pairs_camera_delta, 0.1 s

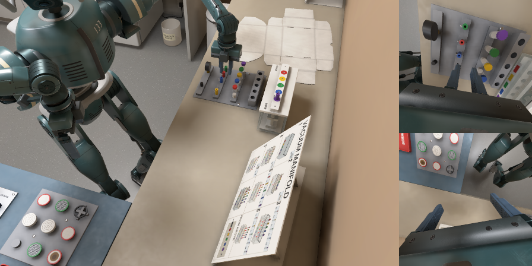R -328 8 876, 3 62 79, -15 -78 61, 110. L 106 -252 1318, 4 61 79, 95 22 -22, 25. Base. Camera 992, -4 -61 -79

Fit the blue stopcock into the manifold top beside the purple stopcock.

R: position x=+0 y=+0 z=+0 | L: position x=-13 y=+1 z=+27 rotation rx=+0.0 ry=-0.1 rz=+0.1 | base forward=+0 left=+0 turn_left=+0.0
